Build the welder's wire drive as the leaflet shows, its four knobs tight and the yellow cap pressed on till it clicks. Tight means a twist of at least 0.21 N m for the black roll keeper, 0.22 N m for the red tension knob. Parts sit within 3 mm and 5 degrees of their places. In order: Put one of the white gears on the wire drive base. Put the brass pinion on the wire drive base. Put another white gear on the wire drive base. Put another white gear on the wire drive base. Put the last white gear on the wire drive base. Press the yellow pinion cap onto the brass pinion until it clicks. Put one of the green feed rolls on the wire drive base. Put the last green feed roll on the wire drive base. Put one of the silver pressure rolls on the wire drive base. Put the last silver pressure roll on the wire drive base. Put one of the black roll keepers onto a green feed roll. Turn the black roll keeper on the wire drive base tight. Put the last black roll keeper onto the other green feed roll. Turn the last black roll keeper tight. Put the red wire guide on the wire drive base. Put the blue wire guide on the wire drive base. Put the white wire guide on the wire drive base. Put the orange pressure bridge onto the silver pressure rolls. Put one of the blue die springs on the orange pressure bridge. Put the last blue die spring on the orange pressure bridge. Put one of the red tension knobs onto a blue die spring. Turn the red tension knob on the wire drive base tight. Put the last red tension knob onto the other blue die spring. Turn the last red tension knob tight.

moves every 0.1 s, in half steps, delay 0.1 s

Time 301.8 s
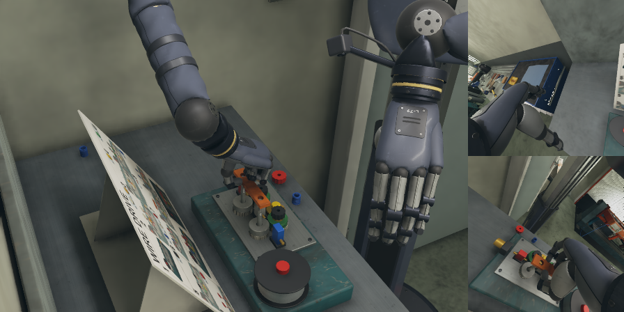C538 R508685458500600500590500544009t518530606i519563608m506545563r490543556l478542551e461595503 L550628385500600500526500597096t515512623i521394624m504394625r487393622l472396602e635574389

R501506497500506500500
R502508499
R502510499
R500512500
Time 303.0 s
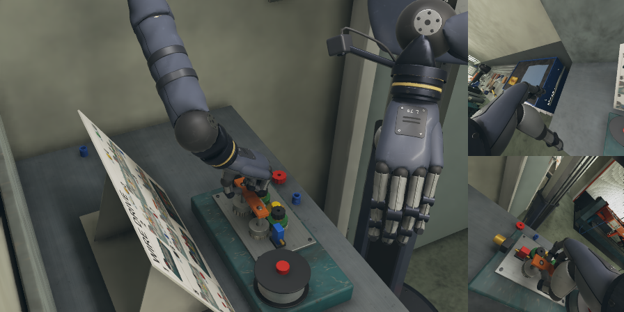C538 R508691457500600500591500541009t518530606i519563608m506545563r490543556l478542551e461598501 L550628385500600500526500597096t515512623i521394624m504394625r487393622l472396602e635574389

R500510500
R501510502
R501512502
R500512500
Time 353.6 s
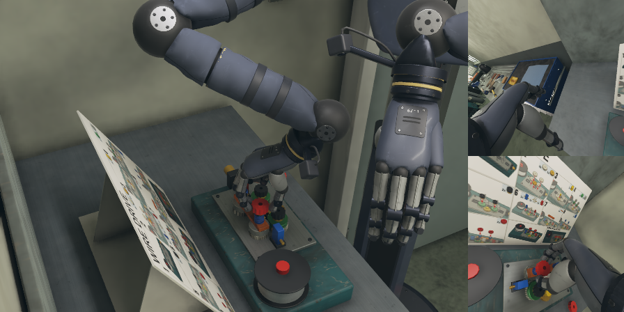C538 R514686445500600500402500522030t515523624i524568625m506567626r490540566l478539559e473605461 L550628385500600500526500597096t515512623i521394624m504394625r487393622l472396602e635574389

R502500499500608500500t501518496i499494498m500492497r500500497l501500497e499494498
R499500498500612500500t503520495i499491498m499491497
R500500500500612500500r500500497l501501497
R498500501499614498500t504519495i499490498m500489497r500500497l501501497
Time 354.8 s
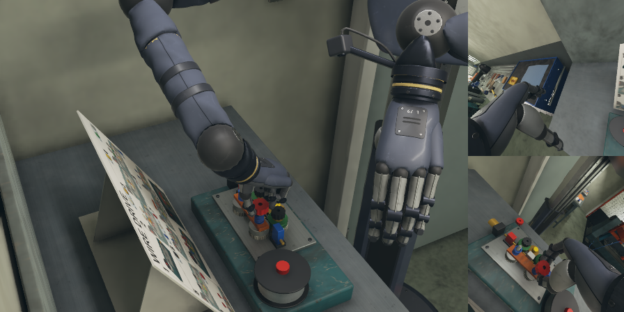C538 R515686445500600500578500562026t514526624i524567625m506566625r490541558l479540552e463601488 L550628385500600500526500597096t515512623i521394624m504394625r487393622l472396602e635574389

R500500504500612500500
R500500504497606499500t504520494r499502499l500501499
R500498504497568499500
R501498504499526498500
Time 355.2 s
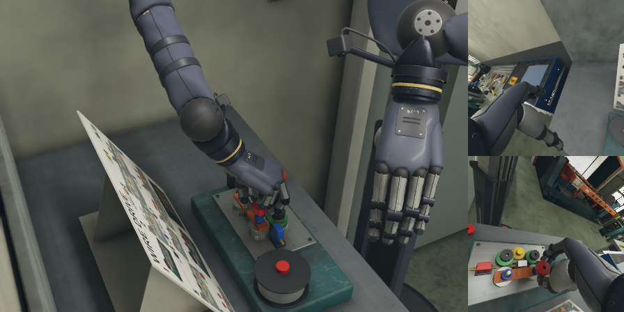C538 R514686445499600500597501478026t514526624i524567625m506566625r490542556l478541551e461594505 L550628385500600500526500597096t515512623i521394624m504394625r487393622l472396602e635574389

hold
hold
Rt502510498i499495499m500495499
R501500504500490500500t499500500i500499500m500500501
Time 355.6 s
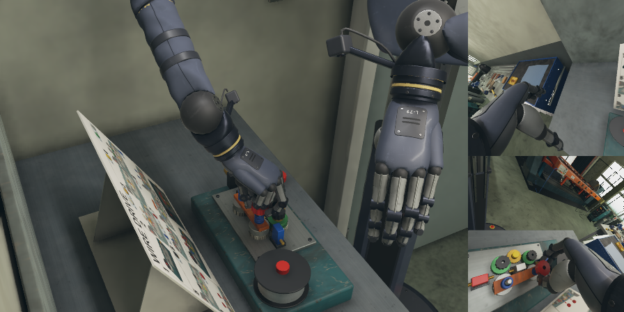C538 R514686445500600500594500467026t514526624i524567625m506566625r490543556l478542550e461593507 L550628385500600500526500597096t515512623i521394624m504394625r487393622l472396602e635574389

R501500504501452502500t500499500i500502500m500502500
R501500504501412502500t500498500i500503500m500503500
R500500500500392500500t500497500i500504500m500503499
R499500498500388500500t500497500m500503500e511536414
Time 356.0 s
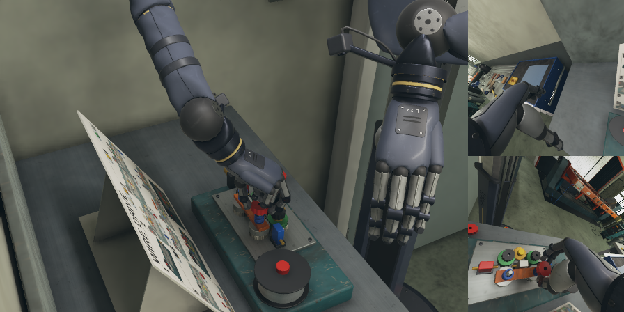C538 R514686445499600500600501499031t514523624i524569626m506569626r490543556l478542550e461596501 L550628385500600500526500597096t515512623i521394624m504394625r487393622l472396602e635574389

R500500496500388500500m500502500
R501498497501388502500i500501500r500498502l500499502
R502500499501388502500m500501500r500499504l501498505
R500500500501388502500t501500500r500498507l500499504
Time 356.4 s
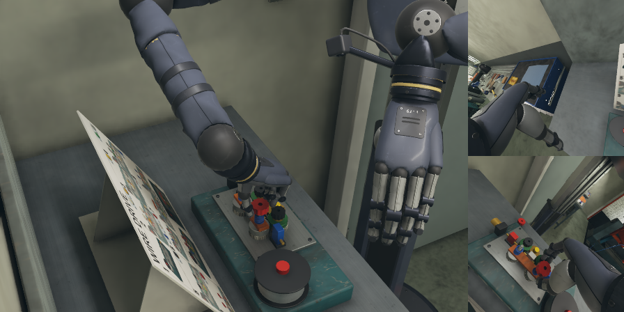C538 R514686445500600500569500572036t514521624i524572626m506572625r490543556l478541551e464603484 L550628385500600500526500597096t515512623i521394624m504394625r487393622l472396602e635574389

R500500500501388502500l501499506e525510428
R500500500501388502500r500500504
R499500498501388502500r500500502l501499504
R502500499500388500500r500500502
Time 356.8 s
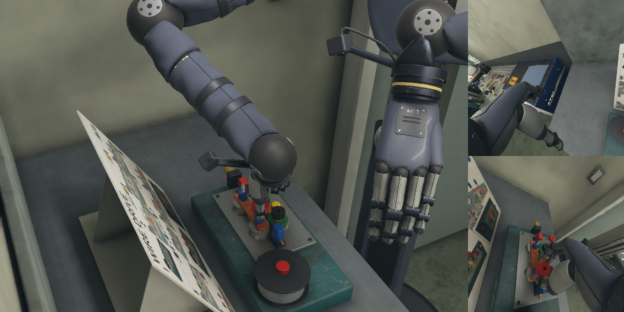C538 R514686445500600500494500600037t515521624i524573626m506572626r490541563l479539558e469606470 L550628385500600500526500597096t515512623i521394624m504394625r487393622l472396602e635574389

R502498499500388500500
R502498499499388503500t500504500i499495500m500495500r500499502e513492467
R500500500499388503500t500505500i499494500
R500500500500396500500t500505500i500494500m500494500
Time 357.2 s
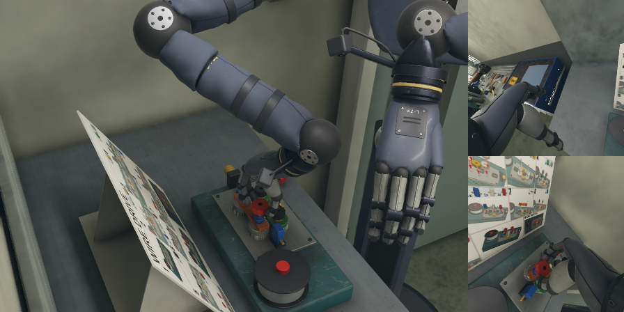C538 R514686445500600500423500564035t515521624i524572626m506571626r490541565l479539559e473606462 L550628385500600500526500597096t515512623i521394624m504394625r487393622l472396602e635574389

R502500499500436500500t500499500i500494500m500494500
R502500499500486500500t499504499i500497499m500498499
R500500500500544500500t500512497i499494498m500495497r500501498l500501498
R502500499500588500500t501520495i499491497m500492496r500500497l501500497
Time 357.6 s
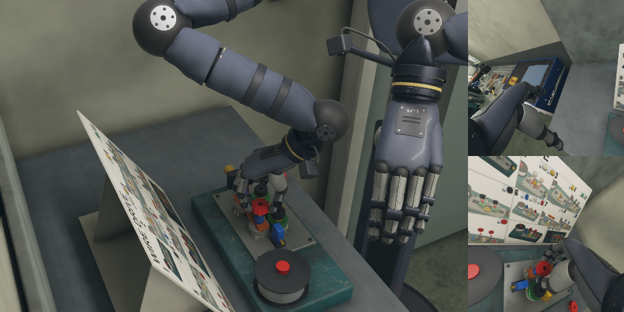C538 R514686445500600500402500521029t516523624i524567626m506567626r490540566l479539560e473604461 L550628385500600500526500597096t515512623i521394624m504394625r487393622l472396602e635574389

R503500501500608500500t502521494m500491496r500500497l501500497e499512513
R503498501500612500500i498490497m499490496r500500497l501500497
R501498502500612500500t503519495r500500497
R501498502500612500500r500500497l500500498
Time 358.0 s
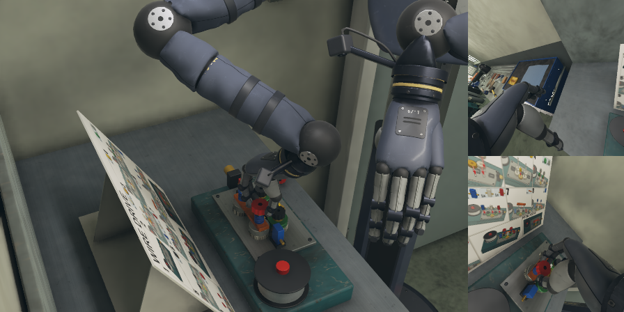C538 R514686445499600500440500580026t514526624i524566625m506568625r490540563l479539556e472606463 L550628385500600500526500597096t515512623i521394624m504394625r487393622l472396602e635574389

R501498502499612498500r500500497l500500498
R501498502499610498500
R503498501500610500500m500490497r500501497l500501498
R503500501500610500500e474478566
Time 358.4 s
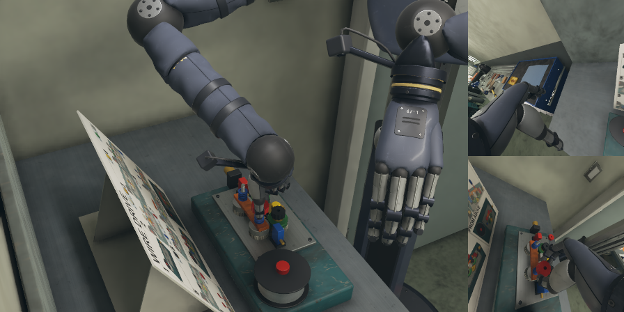C538 R514686445500600500519500598026t515525624i524566625m505567625r490540559l479539554e468607474 L550628385500600500526500597096t515512623i521394624m504394625r487393622l472396602e635574389

R501500502497610499500
R500498500497610499500m500491497r500501499l500501499
R500498500500610500500
R500500500500610500500
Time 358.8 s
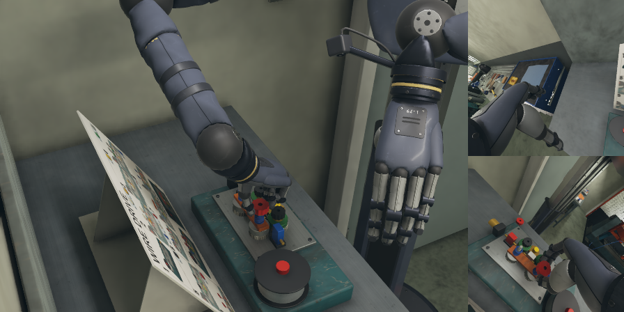C538 R514686445500600500584500554026t515525624i524566625m506567625r490541557l478541552e463602489 L550628385500600500526500597096t515512623i521394624m504394625r487393622l472396602e635574389

R500500500498612501500r499501499l500501499
R500498500498604501500
R500498500497564499500
R500498500497524499500
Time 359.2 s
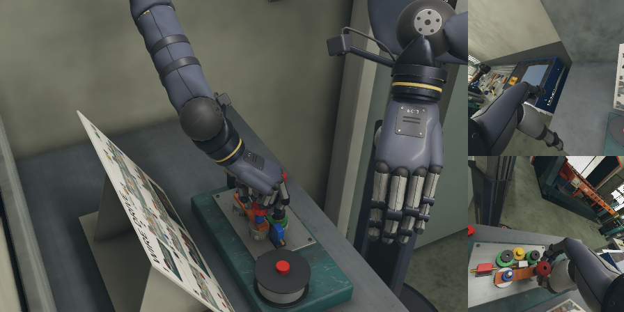C538 R514686445499600501599501485026t515526624i524566625m506567625r490542556l478542551e461594505 L550628385500600500526500597096t515512623i521394624m504394625r487393622l472396602e635574389

hold
Rt502513497i499492498m500493497r500501499
Rt502510498i499494499m500495498r500501500
R500498500500498500500t500504499i500498499m500498499
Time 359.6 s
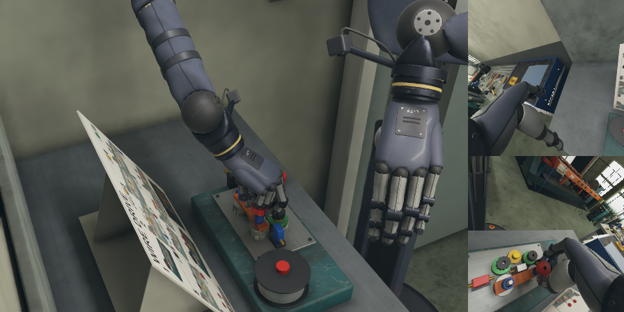C538 R514686445500600500594500466026t515526624i524566625m506567625r490542556l478542551e461593507 L550628385500600500526500597096t515512623i521394624m504394625r487393622l472396602e635574389

R500500500500488500500t500499500i500501500m500501500r500499500
R500500500501452502500t500498500i500502500m500502500
R500500500501412502500t500497500i500503500m500503500
R502500499500392500500t499497500i500503500m500503500e507540424
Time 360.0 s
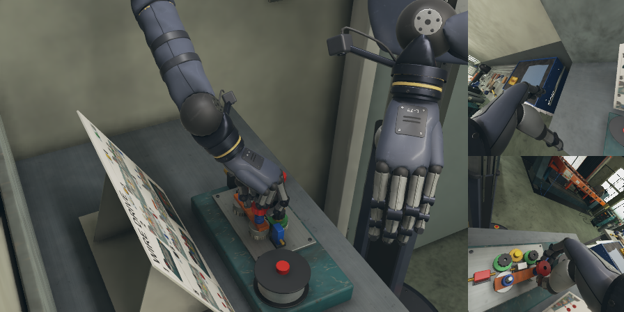C538 R514686445500600500598500480030t515524624i524568626m506569626r490542556l478542551e461594505 L550628385500600500526500597096t515512623i521394624m504394625r487393622l472396602e635574389

R502500499500388500500i500503500m500503500r500500501l500500501
R500500500502388499500r500500503l500499501
R501500502503388501500r500499503l501498505
R501500502501388502500m501500500r500499506l501498506e523522416
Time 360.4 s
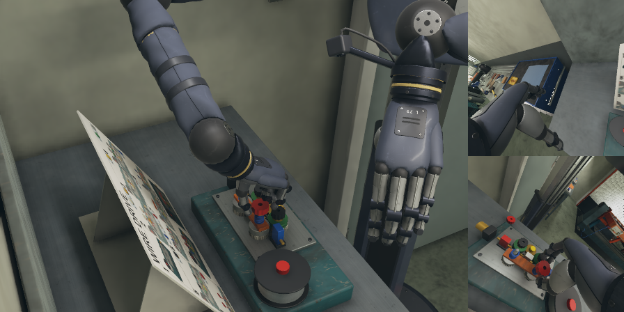C538 R514686445501600499582500557036t515521624i524572626m506572626r490542557l478542551e463602489 L550628385500600500526500597096t515512623i521394624m504394625r487393622l472396602e635574389

R501500502501386502500l500499504
R500500500501386502500l500500503
R501500502501388502500r500500502
R501500502501388502500r500500502l501500502
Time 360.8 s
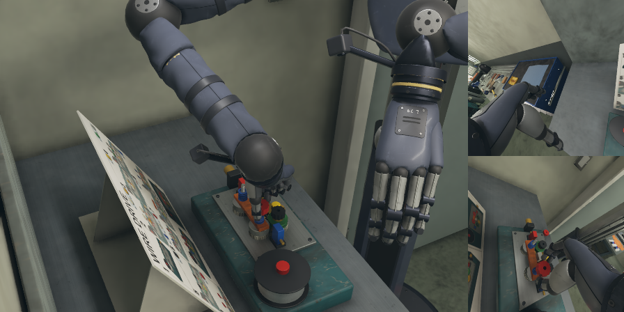C538 R514686445501600499514500599036t515521624i524572626m507572626r490541563l478540557e468606473 L550628385500600500526500597096t515512623i521394624m504394625r487393622l472396602e635574389

R501500502501388502500r500500502e521500451
R502500499501388502500r500500502
R500500500499388503500t500504500i500495500m500495500l500499501
R501500502499388503500t500505500i500494500
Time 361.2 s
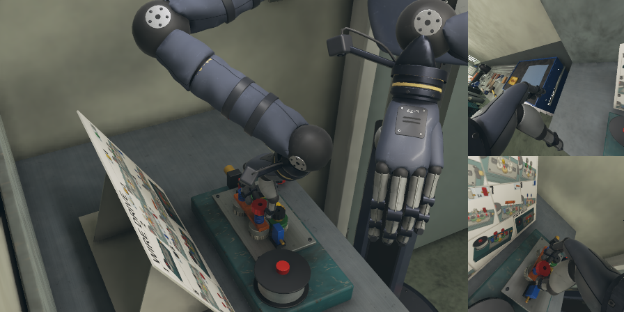C538 R514686445501600500446500584036t515521624i524572626m507572626r490541565l479540559e472607464 L550628385500600500526500597096t515512623i521394624m504394625r487393622l472396602e635574389

R501500502501396502500i500494500m500494500
R503500501500436500500t500499500i500494500m500494500
R503500501500486500500t500504499i499497499m500498499
R500500500500544500500t501512497i499494498m500495497r500500498l501501498e503504497
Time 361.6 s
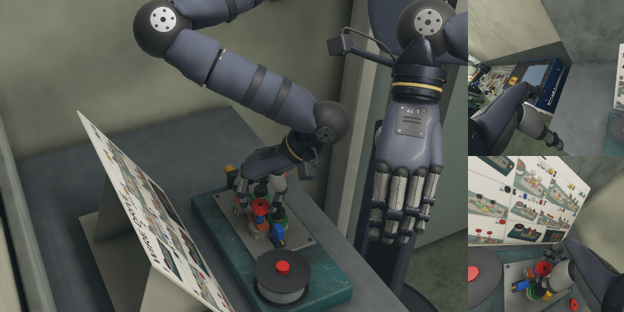C538 R514686445500600500403500523029t515524625i524567626m507568626r490541566l478539560e473605461 L550628385500600500526500597096t515512623i521394624m504394625r487393622l472396602e635574389

R502500499500588500500t501520495i498491497m499492496r500500497
R502500499500610500500t502518496i499492498l501501497
R500500500500614500500t503518495i498491497r500500497
R501500502500612500500t503518495i498490497m500491497r500500497l500500498
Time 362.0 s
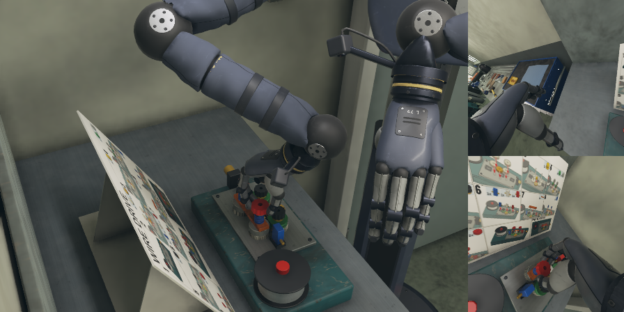C538 R514686445500600500419500558026t514525624i524566626m506567625r490541564l479540558e473607463 L550628385500600500526500597096t515512623i521394624m504394625r487393622l472396602e635575389

R501500502500610500500l500500498
R501500502499610498500r500500497l500500498e478492547
R501500502499612498500
R501500502500612500500r500501497l500501498
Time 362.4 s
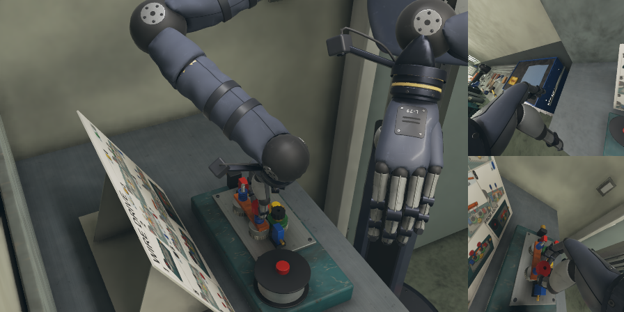C538 R514687445499600500498500600026t514526624i524566625m506566625r490540560l479540555e469607470 L550628385500600500526500597096t515512623i521394624m504394625r487393622l472396602e635574389

R501500502500610500500t503517495i499491497m500492497l500501498
R501500502497610499500t502515497i499492498m500493498r500501498l500501498
R501500502497610499500t503517496i499491498r500501498l500501498
R500498500500610500500t503519495i498490498m500492497
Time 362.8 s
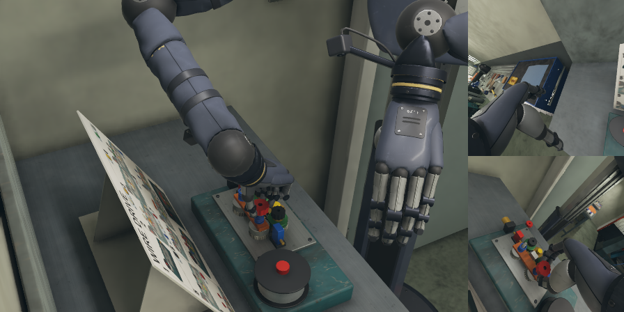C538 R514687445500600500572500570026t514525624i524566625m506566625r490541557l478541552e464604485 L550628385500600500526500597096t515512623i521394624m504394625r487393622l472396602e635574389

R500500500500610500500i498490497r500501499
R501500502498610501500
R501500502498604501500r499501500
R501498502497566499500
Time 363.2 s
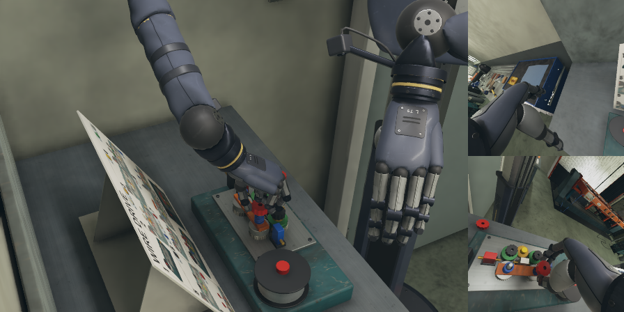C538 R514687445499600501600501495026t514526624i524566625m506567625r490542556l478542551e461597502 L550628385500600500526500597096t515512623i521394624m504394625r487393622l472396602e635574389

R501498502497524499500
hold
Rt503512497i499493498m500494498
Rt502509498i499494499m500495499
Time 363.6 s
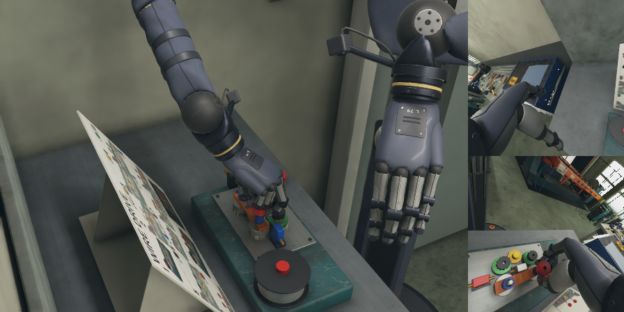C538 R514687445500600501594500466026t514526624i524566625m506567625r490543556l478542551e461593507 L550628385500600500526500597096t515512623i521394624m504394625r487393622l472396602e635574389

R501500502498498501500t501503500i500498500m500498500
R501500502500490500500t500499500i500501500m500501500
R500500500500452500500t500498500i500502500m500502500e500516468
R500500500500412500500t500497500i500503500m500503500
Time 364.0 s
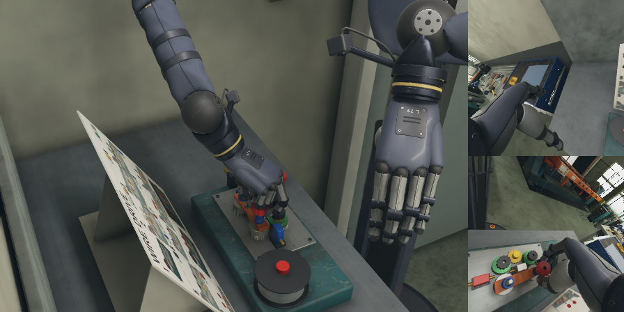C538 R514686445500600500595500467028t514525624i524567626m506568626r490543556l478542551e461593507 L550628385500600500526500597096t515512623i521394624m504394625r487393622l472396602e635574389

R500500500500392500500t500497500i500504500m500503500
R502500499501388502500
R502500499501388502500t500499500m500502500r500500503l500500502
R502500499503388501500r500499504l501498505e519528413
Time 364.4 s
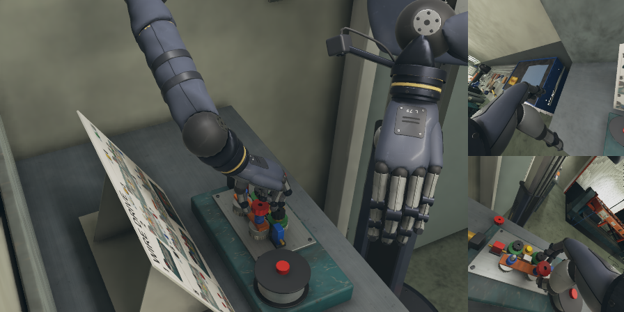C538 R514687445500600499592500539035t514521624i524571626m506571626r490543556l478542551e462601494 L550628385500600500526500597096t515512623i521394624m504394625r487393622l472396602e635574389

R500500500503388501500t501500500r500498507l500499503
R500500500501386502500l501498505
R500500500501388502500r500500503
R502500499501388502500r500500502l501499504
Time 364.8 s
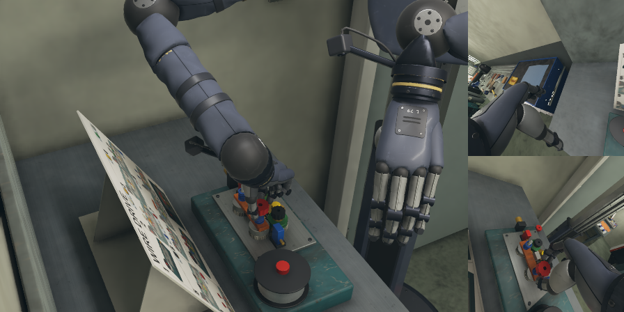C538 R514687445501600500534500594036t515521624i524572626m506572626r490541563l478540555e467606477 L550628385500600500526500597096t515512623i521394624m504394625r487393622l472396602e635574389

R502500499501388502500r500500502
R502500499498388501500e518498454
R500500500498388501500r500499501
R500500500501388502500t500504500i499494500m500495500e510486466
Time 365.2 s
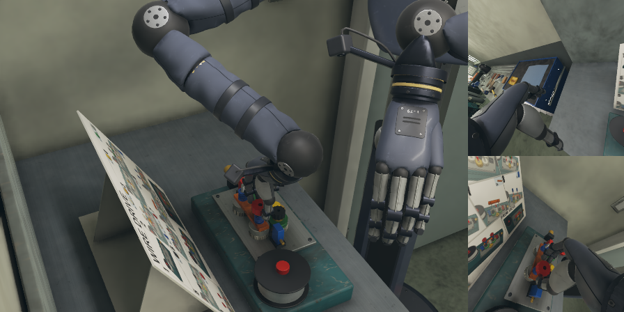C538 R514687445500600500455500589036t515521624i524572626m506572626r490541565l479539559e472608466 L550628385500600500526500597096t515512623i521394624m504394625r487393622l472396602e635574389

R501500502501388502500t500505500m500494500
R502498499500396500500t500505500i500493500m500494500e503478481
R503498501500436500500t500499500i500498500m500494500
R502500499498486501500t500504499i500496499m500497499
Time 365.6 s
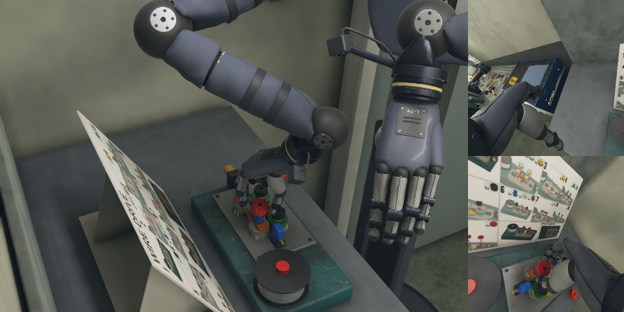C538 R514687445500600500404500529029t515524625i524568626m506568626r490540566l479539559e473604461 L550628385500600500526500597096t515512623i521394624m504394625r487393622l472396602e635574389

R502500499500546500500t500512497i499493498m500494497r500500498l500500499
R502500499500590500500t501520495i499489497m500492496r500500497l501500497
R502500499500608500500t502521495i498489497m499490496
R502500499500610500500t503520495i498488497m499489496r500500497l501501497
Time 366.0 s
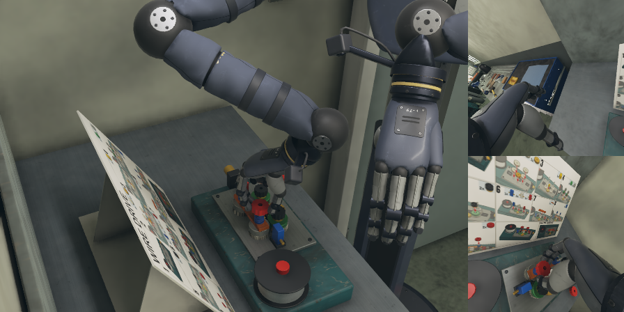C538 R514687445500600500414500550026t514525624i524566626m506566626r490540564l479539558e473606461 L550628385500600500526500597096t515512623i521394624m504394625r487393622l472396602e635574389

R501500502500612500500r500500497e486502529
R501500502500612500500l500500498
R500500500499610498500t503520494i498488496r500501497l500500498
R500500500499610498500
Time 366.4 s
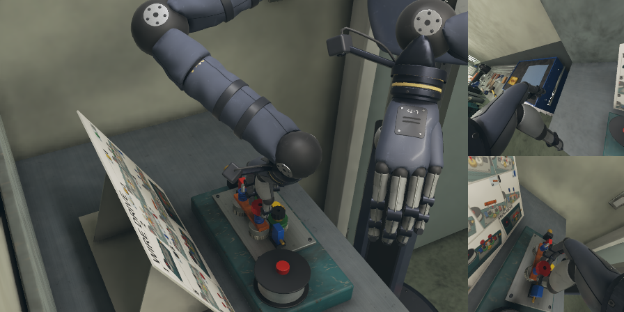C538 R514687445499600500478500598025t515526624i524566626m506566625r490540561l479540555e471607467 L550628385500600500526500597096t515512623i521394624m504394625r487393622l472396602e635574389

R500500500500610500500r500501497l500501498
R500500500500610500500
R500500500498612501500
R500498500497612499500t503520494m500490496r500501499l500501498e477466582
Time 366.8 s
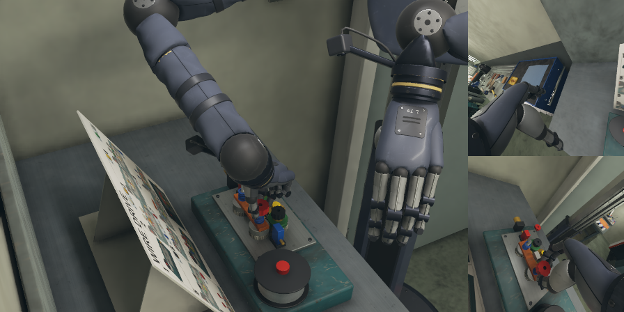C538 R514687445499600501556500583025t515525624i524566626m506566625r490541558l478541553e466605480 L550628385500600500526500597096t515512623i521394624m504394625r487393622l472396602e635574389

R501498502497610499500
R501500502499610498500
R501500502500610500500r500501499
R501498502498602501500
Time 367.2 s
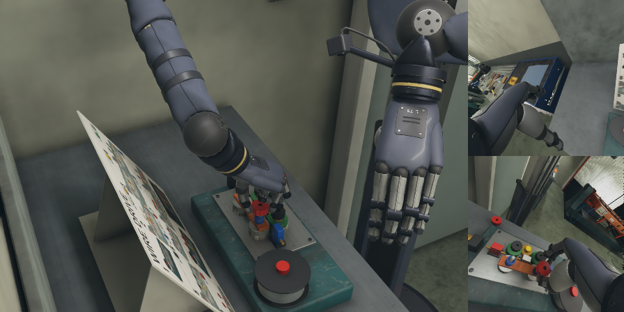C538 R514687445499600500597500525025t515525624i524566626m506566625r490542557l478542551e461598498 L550628385500600500526500597096t515512623i521394624m504394625r487393622l472396602e635574389

R501498502497564499500
R501498502497524499500
hold
hold
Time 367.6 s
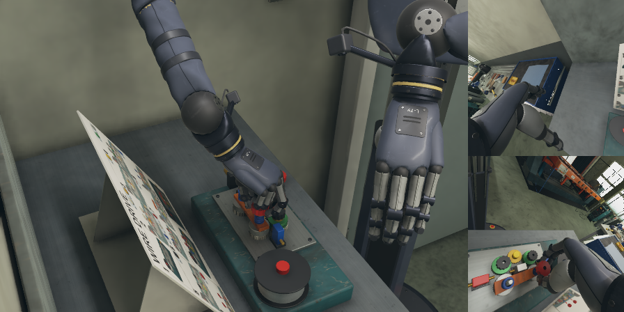C538 R514687445500600500594500466025t515526624i524566626m506566625r490543556l478542551e461593507 L550628385500600500526500597096t515512623i521394624m504394625r487393622l472396602e635574389

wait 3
R501498504
hold
hold
Rt502510498i499494499m500495499
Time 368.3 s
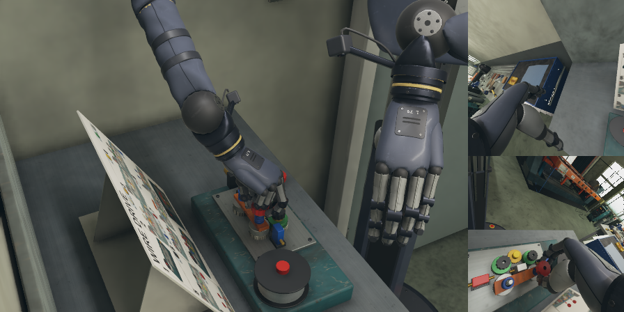C538 R514687445500600500594500467025t515526624i524566626m506566625r490543556l478542551e461593507 L550628385500600500526500597096t515512623i521394624m504394625r487393622l472396602e635574389

R501498502502490499500t501500500i501500500m500499500
R501498502502452499500t500499500i500502500m500501500
R501500504500412500500t500497500i500503500m500503500
R501500502500392500500t500497500i499504500m500504500
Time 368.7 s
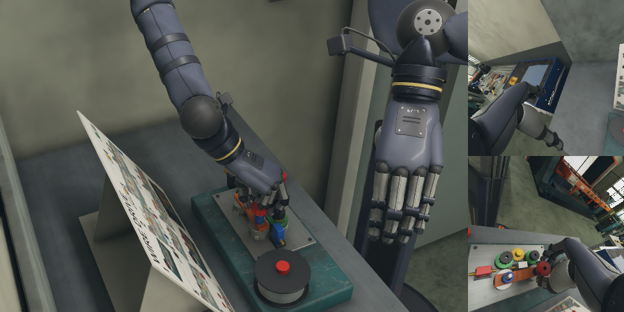C538 R514687445500600500599500489029t515523624i525568626m506568626r490543556l478542551e461594505 L550628385500600500526500597096t515512623i521394624m504394625r487393622l472396602e635574389

R499500498500388500500t500496500i500505500m500505499r500499502l500499501e510536416
R500498496501388502500r500497503l501498505
R501498497501388502500t500499500i500502500m501502500r500498506l500499504
R502500499501388502500t500501500m501500500r500499504l501498504
